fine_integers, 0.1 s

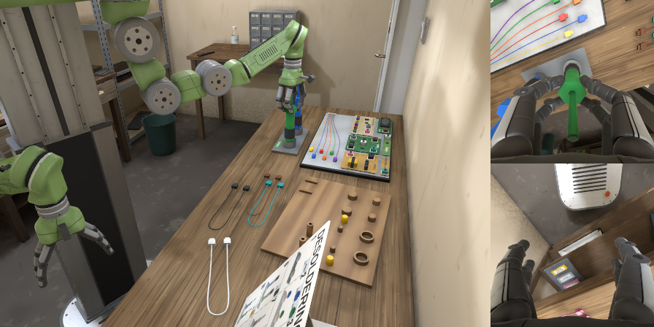R 272 -145 842, 0 0 -100, 9 100 0, 126, tips 18 -74 147, 18 74 147, -18 74 147, -18 -74 147. L 232 681 968, 0 0 -100, 4 -100 0, 20, tips 19 18 145, 18 -18 145, -18 -18 145, -18 18 145. Base. Camera 959 -232 1427, -63 58 -51, 69 72 -3
27204,-14513,84166,-1349,-31380,-9,12610,1842,-7383,14668,1842,7366,14673,-1842,7366,14673,-1842,-7365,14673,23167,68138,96753,31406,644,15,2002,1915,1785,14549,1842,-1817,14528,-1842,-1760,14520,-1842,1841,14515,0,0,0

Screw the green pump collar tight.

27190,-14549,84162,-1351,-31379,-15,12610,1842,-7381,14669,1842,7362,14675,-1842,7362,14675,-1842,-7362,14675,23161,68108,96704,31283,-2692,5,544,1889,722,14156,1842,-149,13922,-1842,-122,13918,-1842,104,13904,-14,7,-1
